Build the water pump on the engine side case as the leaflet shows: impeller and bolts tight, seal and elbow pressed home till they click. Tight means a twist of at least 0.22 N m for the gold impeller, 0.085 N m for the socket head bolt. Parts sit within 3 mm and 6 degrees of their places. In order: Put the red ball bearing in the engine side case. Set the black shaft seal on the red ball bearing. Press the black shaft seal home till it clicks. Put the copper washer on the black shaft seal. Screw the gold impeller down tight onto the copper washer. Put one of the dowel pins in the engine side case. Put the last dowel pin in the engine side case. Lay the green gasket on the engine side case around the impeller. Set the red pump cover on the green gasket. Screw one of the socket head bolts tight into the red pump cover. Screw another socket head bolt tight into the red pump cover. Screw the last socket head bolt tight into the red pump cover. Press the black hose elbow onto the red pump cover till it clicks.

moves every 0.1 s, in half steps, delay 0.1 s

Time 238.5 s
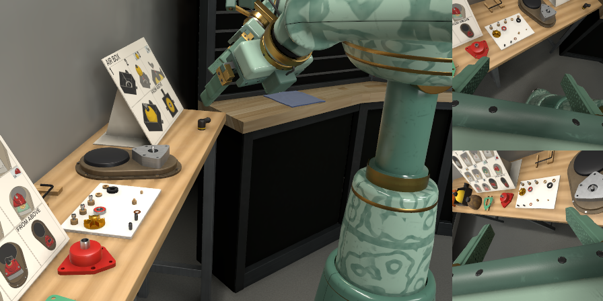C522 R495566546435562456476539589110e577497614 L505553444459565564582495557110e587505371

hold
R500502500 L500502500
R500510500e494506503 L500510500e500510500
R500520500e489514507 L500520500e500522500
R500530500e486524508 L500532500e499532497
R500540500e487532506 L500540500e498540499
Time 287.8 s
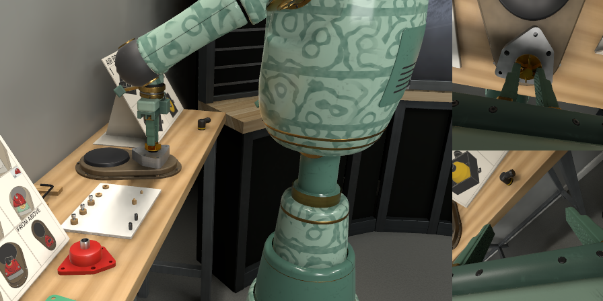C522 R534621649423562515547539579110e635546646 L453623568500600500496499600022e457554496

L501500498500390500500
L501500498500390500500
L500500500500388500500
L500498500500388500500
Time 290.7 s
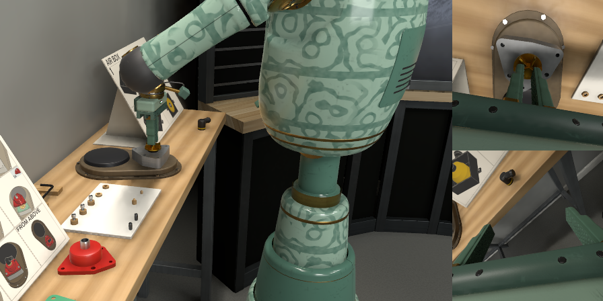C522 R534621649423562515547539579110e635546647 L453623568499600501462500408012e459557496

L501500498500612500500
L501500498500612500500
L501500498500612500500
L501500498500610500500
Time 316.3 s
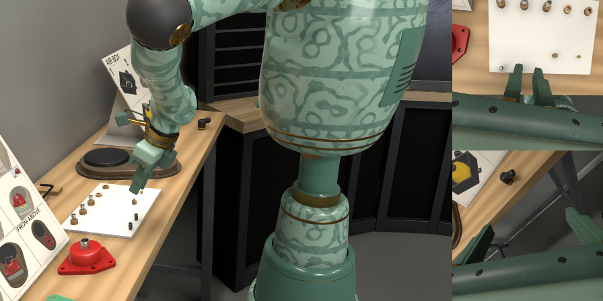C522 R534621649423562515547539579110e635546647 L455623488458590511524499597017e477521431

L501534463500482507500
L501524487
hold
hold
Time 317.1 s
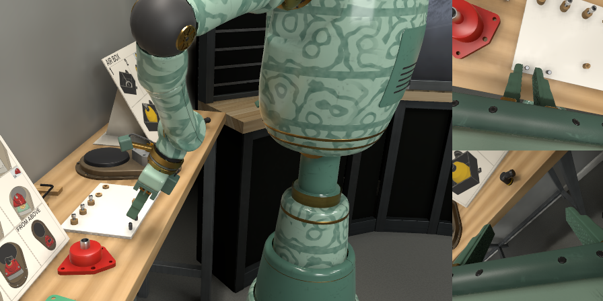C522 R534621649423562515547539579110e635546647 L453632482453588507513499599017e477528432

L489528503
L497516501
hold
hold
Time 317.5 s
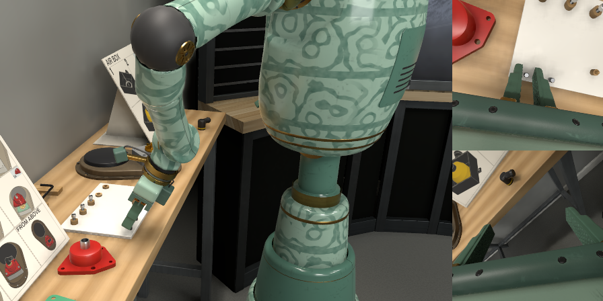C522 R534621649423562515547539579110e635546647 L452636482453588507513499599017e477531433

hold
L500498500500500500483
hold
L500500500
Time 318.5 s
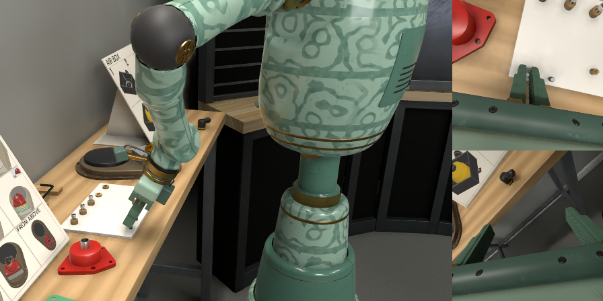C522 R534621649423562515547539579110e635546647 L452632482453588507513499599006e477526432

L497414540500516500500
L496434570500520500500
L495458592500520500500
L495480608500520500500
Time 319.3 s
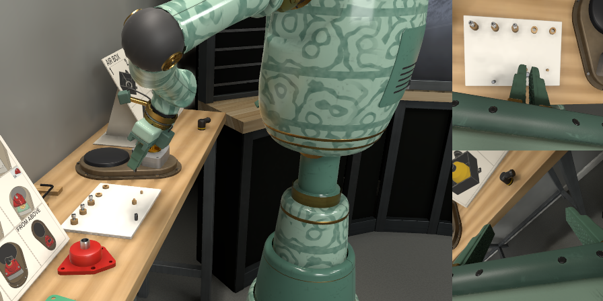C522 R534621649423562515547539579110e635546647 L450615515456588517537500593006e471538441

L495496611502520501500
L495496611500520500500
L495496608500518500500
L495496608500518500500
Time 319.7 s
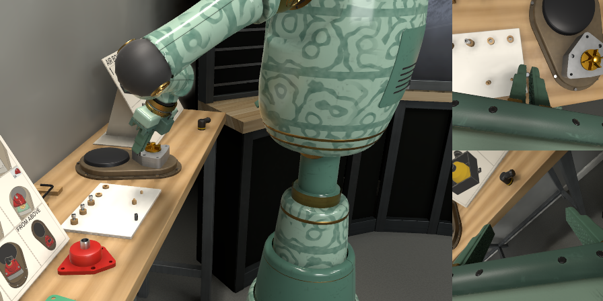C522 R534621649423562515547539579110e635546647 L449614538459588524550500587006e465550457

L497496607502518501500
L497496607502520501500
L496502606500520500500
L496514602500518500500
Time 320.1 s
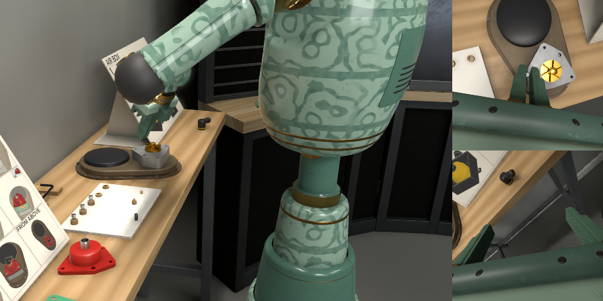C522 R534621649423562515547539579110e635546647 L447614561462588529561500579006e461557476

L498528587503516499500
L498536555502512501500
L500536521502506501500
L501524503
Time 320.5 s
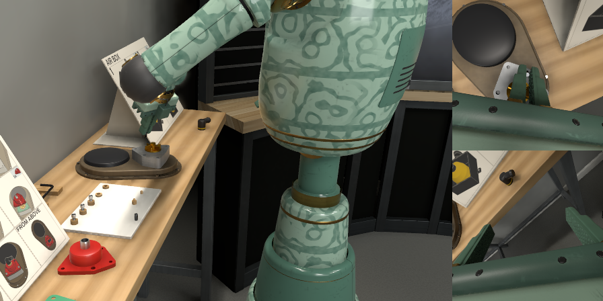C522 R534621649423562515547539579110e635546647 L447620577466588532569501572006e462560487

hold
hold
hold
L499502497
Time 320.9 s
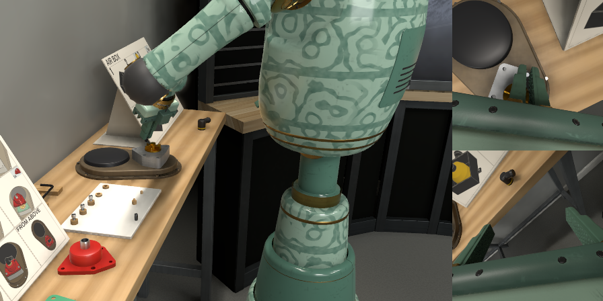C522 R534621649423562515547539579110e635546647 L447622577465588533569500572006e462561487

L500506496
L500508496
L499510497
L500512500
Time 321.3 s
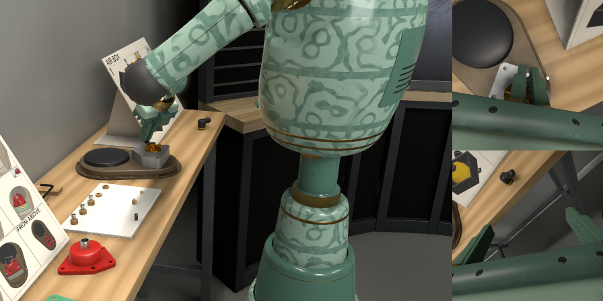C522 R534621649423562515547539579110e635546647 L447623576465588533569500572006e463561487

L500512500
L500510500
L501510498
L501512498
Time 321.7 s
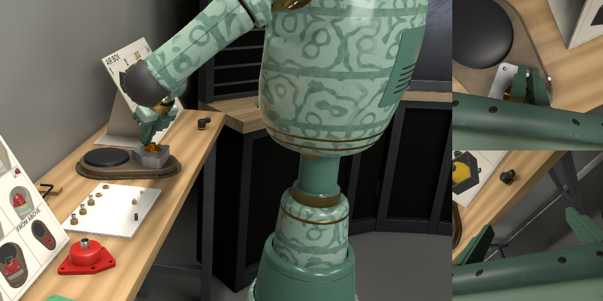C522 R534621649423562515547539579110e635546647 L447625576466588533569500572006e463562487

L500510500
hold
hold
L500500500
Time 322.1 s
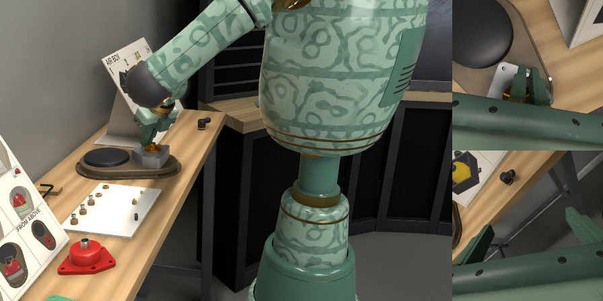C522 R534621649423562515547539579110e635546647 L447627576465588533569500572006e463562487

hold
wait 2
L500500500500500500510
L500500500500500500508
hold
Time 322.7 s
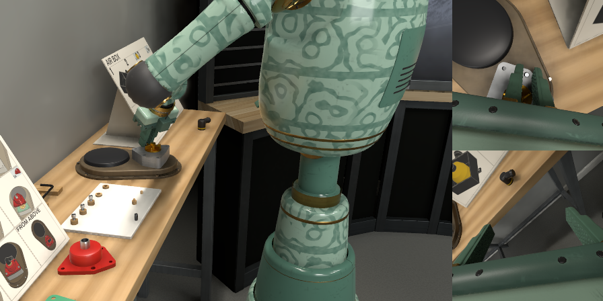C522 R534621649423562515547539579110e635546647 L447627576465588533569500572016e463562487

hold
L502490497
L501464491
L501446475498494499500
L506452439498480499500
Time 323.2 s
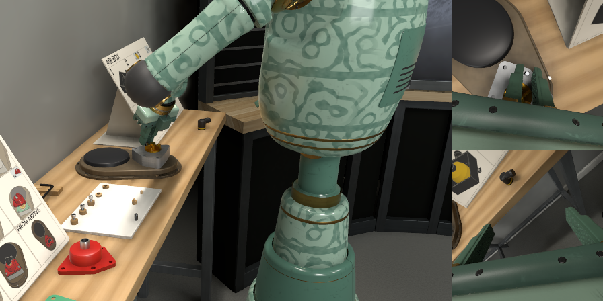C522 R534621649423562515547539579110e635546647 L447622575465588533569500573014e462560485

L508472407500468500500
L509492389500462500500
L509504385498462499500
L510508388498462499503
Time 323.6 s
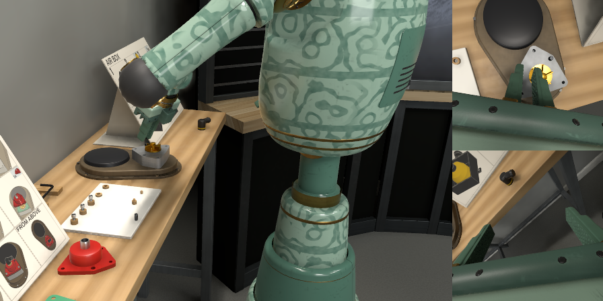C522 R534621649423562515547539579110e635546647 L449617556459588524551500586014e464558469

L511508386498460499500
L512508384500460500500
L512508384500462500500
L511508386498462499500
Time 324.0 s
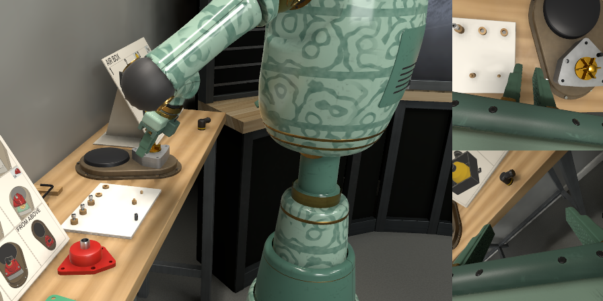C522 R534621649423562515547539579110e635546647 L451619532455588513526499597017e469552453

L511508386498462499500
L511510386498460499500
L512512389498462499500
L510518392500464500500
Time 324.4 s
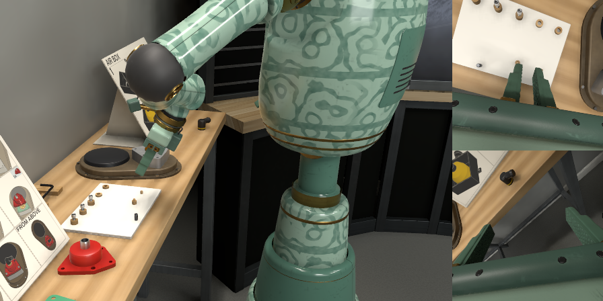C522 R534621649423562515547539579110e635546647 L454621509454589500498499600017e474542441

L510524408500468500500
L508532440498478499500
L504532470498490499500
L502520489
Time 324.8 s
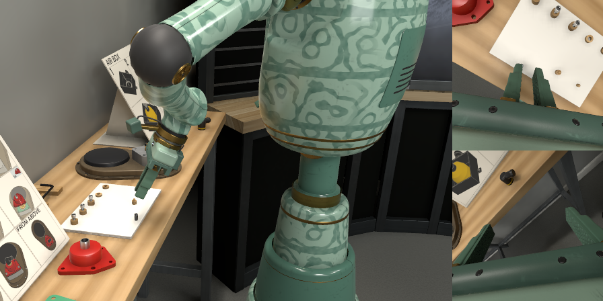C522 R534621649423562515547539579110e635546647 L456627493455589491479499598017e476539437

hold
hold
L491518499
L483536497
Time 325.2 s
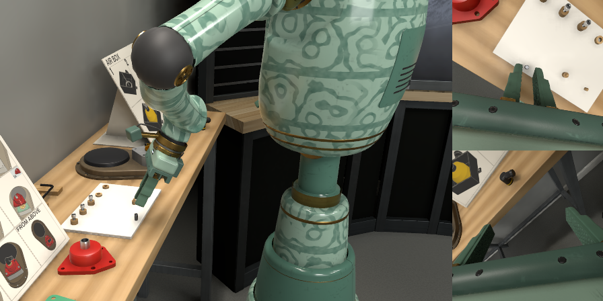C522 R534621649423562515547539579110e635546647 L456629492456589491479499598017e476540437

L486538496
L492528498
L497516498
hold
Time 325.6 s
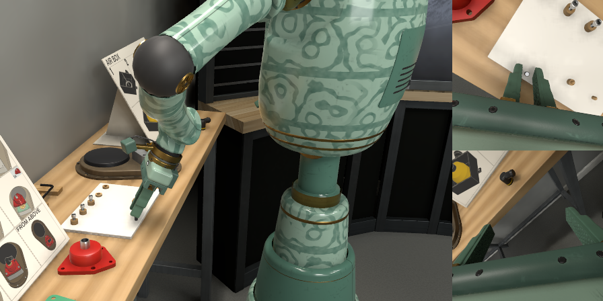C522 R534621649423562515547539579110e635546647 L453636491456589491479500598017e476543439

hold
hold
L500500500500500500483
hold
hold
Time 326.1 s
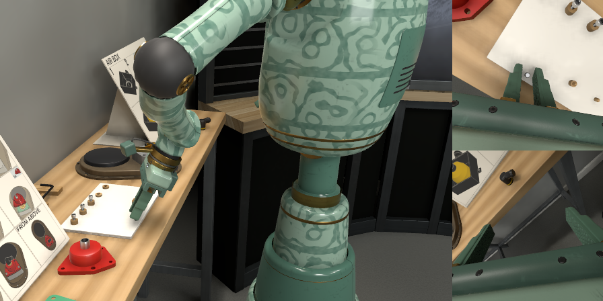C522 R534621649423562515547539579110e635546647 L453636491456589491479499598006e476543439

hold
hold
hold
L500470500
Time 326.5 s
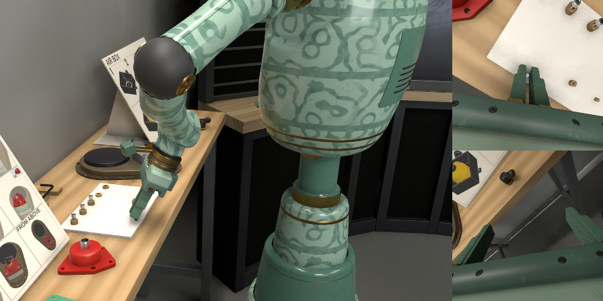C522 R534621649423562515547539579110e635546647 L453636491456589491479500598006e476543439

L500438504500498500500
L500416516500490500500
L499416534500484500500
L494432561500480500500
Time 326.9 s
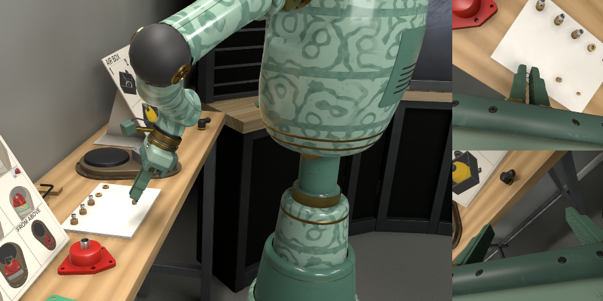C522 R534621649423562515547539579110e635546647 L453621495456589489473499596006e475537437

L492454586500480500500
L492476600498480499500
L492488604498480499500
L492494604499480502500
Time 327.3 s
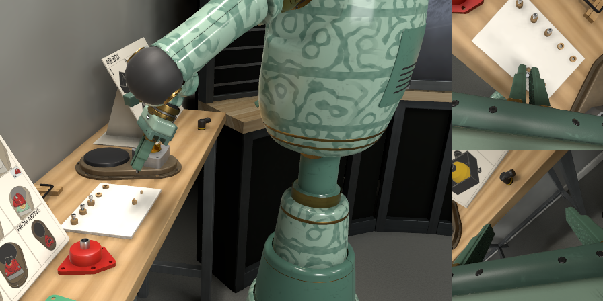C522 R534621649423562515547539579110e635546647 L451615514459589482459500591006e471553452

L493494603501482503500
L494496605502482501500
L492496604500482500500
L493496603500480500500
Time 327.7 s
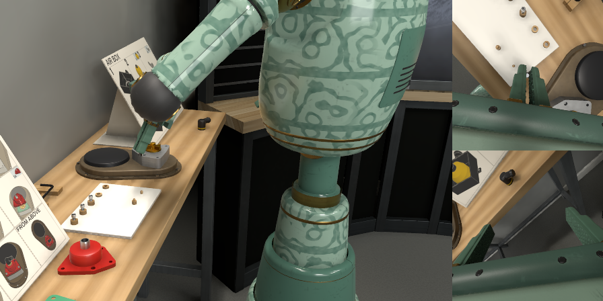C522 R534621649423562515547539579110e635546647 L449614535462589476447500585006e469565476

L494500601502480501500
L494514594502482501500
L495528583502484501500
L497536552502490501500
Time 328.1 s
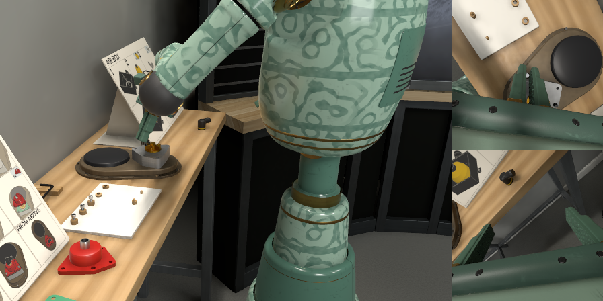C522 R534621649423562515547539579110e635546647 L447617555465589471435500576006e469568499

L499536522502496501500
L499524502
hold
hold
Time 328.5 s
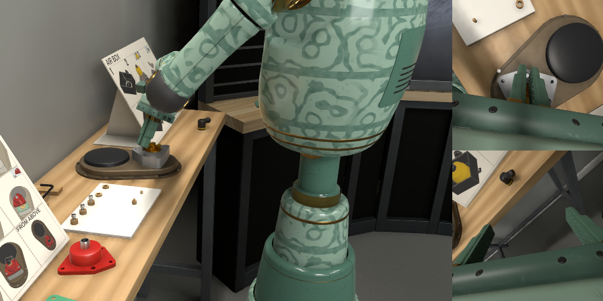C522 R534621649423562515547539579110e635546647 L447622558465589471434499575006e471569502

hold
hold
L499502497
L499506497
L501510498
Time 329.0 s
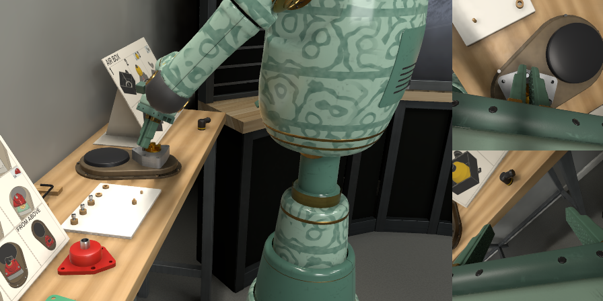C522 R534621649423562515547539579110e635546647 L447622558465589471434499575006e471569502

L500512500
L500512500
L500510500
L500510500
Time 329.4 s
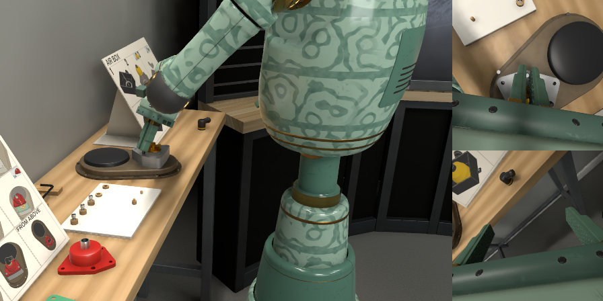C522 R534621649423562515547539579110e635546647 L447625558465589471434499575006e471569502

L503512499
L501500498
hold
L498498499
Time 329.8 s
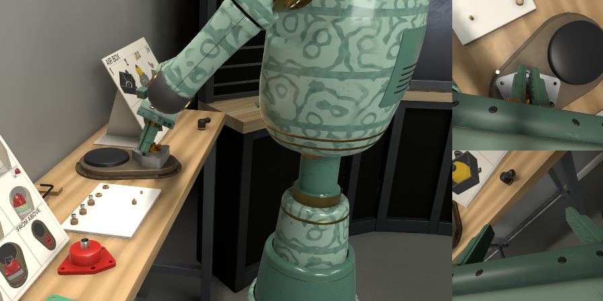C522 R534621649423562515547539579110e635546647 L447625558465589471434499575006e471570502

hold
hold
hold
L500502500
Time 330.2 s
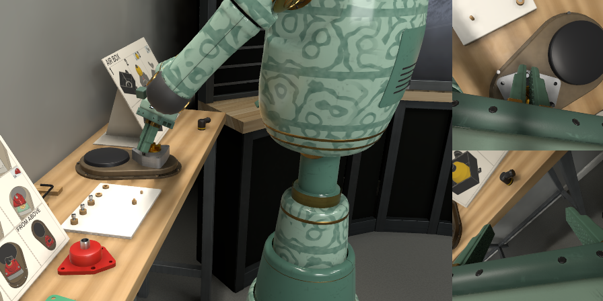C522 R534621649423562515547539579110e635546647 L447625558465589471434499575006e471570502

L500504500
hold
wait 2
L501490498
L501478498
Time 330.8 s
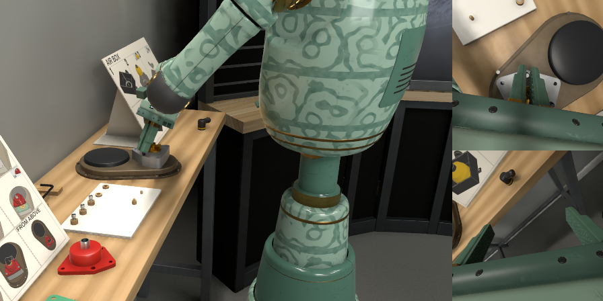C522 R534621649423562515547539579110e635546647 L447625558465589471434499575006e471570502

L500478500
hold
hold
hold
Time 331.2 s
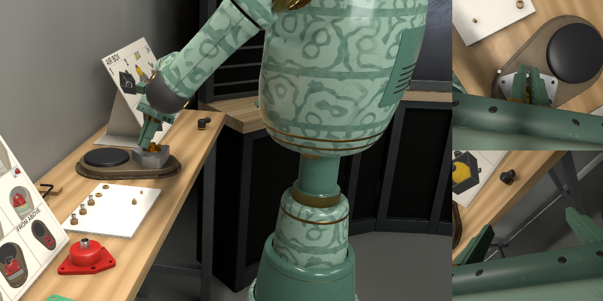C522 R534621649423562515547539579110e635546647 L447622558465589471434499575006e471569502

L500502500
L501504498
L501508498
L500510500
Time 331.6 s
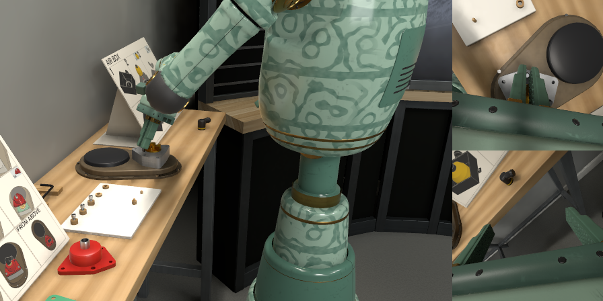C522 R534621649423562515547539579110e635546647 L447623558465589471434499575006e471569502

L500510500
L500510500
L500512500
L500512500
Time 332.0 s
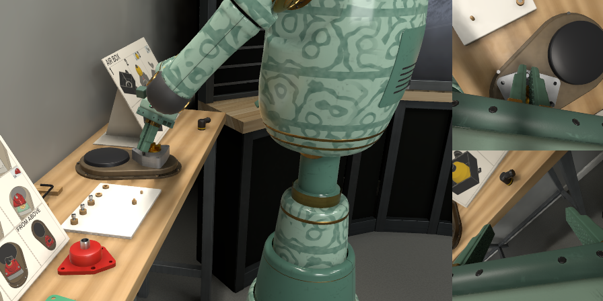C522 R534621649423562515547539579110e635546647 L447625558465589471434499575006e471570502

L500500500
hold
hold
L501500498
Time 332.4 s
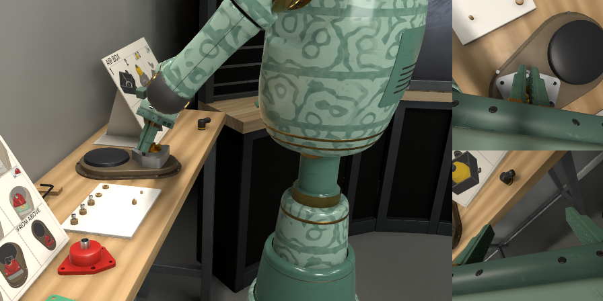C522 R534621649423562515547539579110e635546647 L447625558465589471434499575006e471570502

hold
hold
L501502498
hold
L501504498
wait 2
L500490500
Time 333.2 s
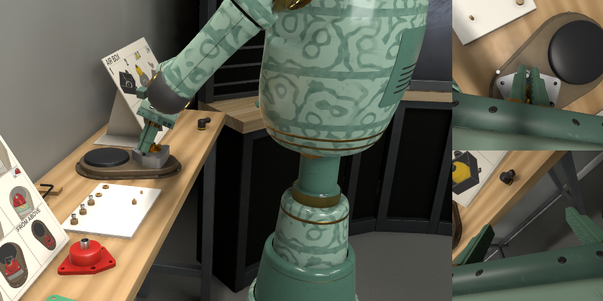C522 R534621649423562515547539579110e635546647 L447625558465589471434499575006e471570502

L500478500
L500478500
hold
hold
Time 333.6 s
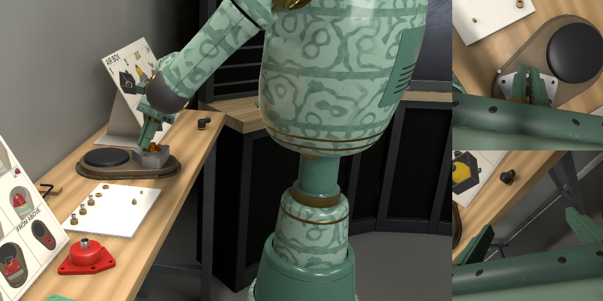C522 R534621649423562515547539579110e635546647 L447622558465589471434499575006e471569502

hold
L500500500
L500504500
L502508501
L502510501
L500510500
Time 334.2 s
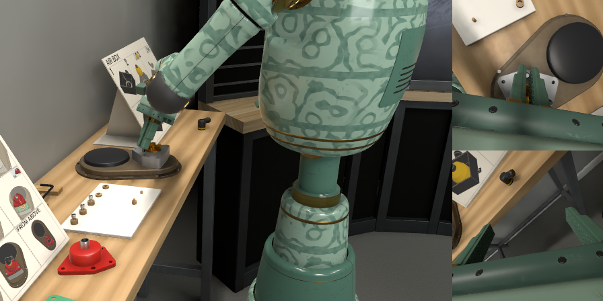C522 R534621649423562515547539579110e635546647 L447623558465589471434499575006e471569502

L500510500
L500512500
L501512498
L501510498
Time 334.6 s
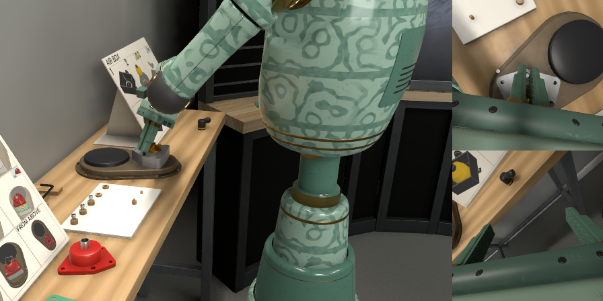C522 R534621649423562515547539579110e635546647 L447625558465589471434499575006e472570502

L498496499
hold
hold
hold
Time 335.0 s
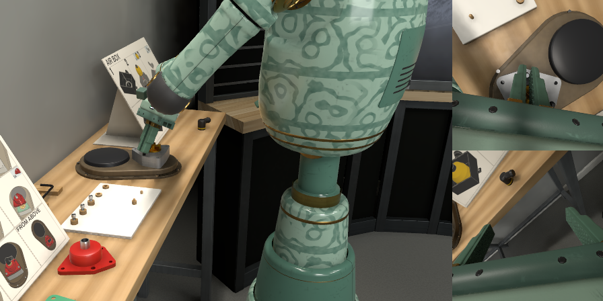C522 R534621649423562515547539579110e635546647 L447625558465589471434499575006e471570502

hold
hold
L500502500
hold
L500502500
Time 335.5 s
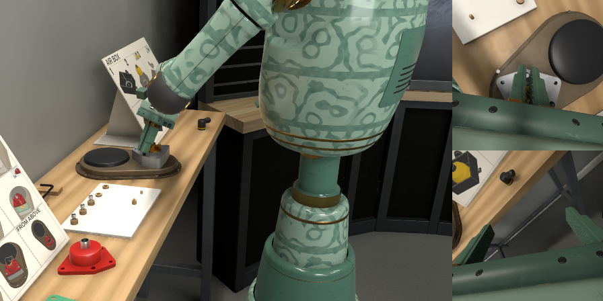C522 R534621649423562515547539579110e635546647 L447626558465589471434499575006e472570502

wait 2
L500500500
L500504500
L500506500
hold
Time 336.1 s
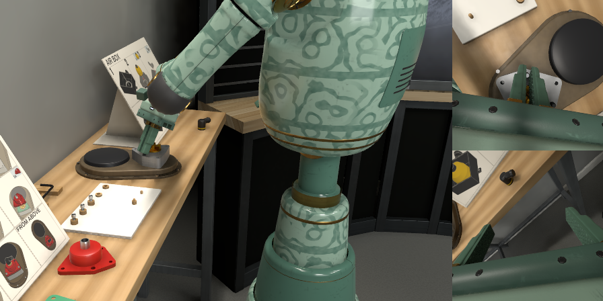C522 R534621649423562515547539579110e635546647 L447627558465589471434499575006e472570502

L500502500
hold
hold
L500500500500500500510
L500500500500500500508
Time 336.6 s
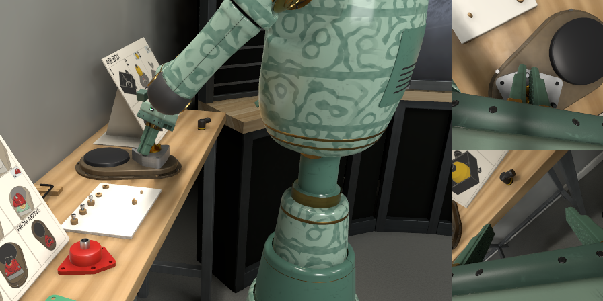C522 R534621649423562515547539579110e635546647 L447627558465589471434499575016e472570502

L499494497
L501468491
L500444479500498500540
L497446445499492502540
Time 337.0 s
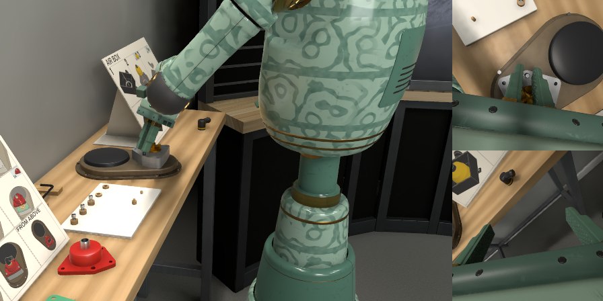C522 R534621649423562515547539579110e635546647 L448621556466589471434499575029e471569500

L493464410499486502540e477482421
L490484387497484501540e472470405
L490498383497484501540e481470401
L493504382497482501515e496474400
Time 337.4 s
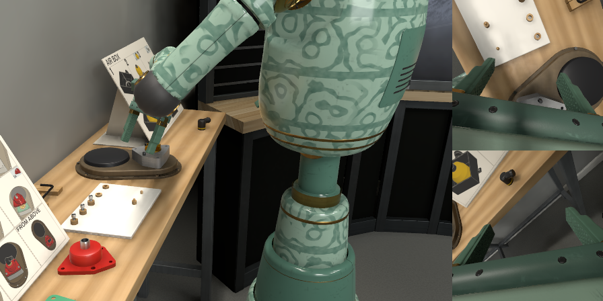C522 R534621649423562515547539579110e635546647 L446616536468589467427498568109e467565481

L493504385498482499500e504472403
L492504384498484499500
L492504384497484501500
L493504385497484501500
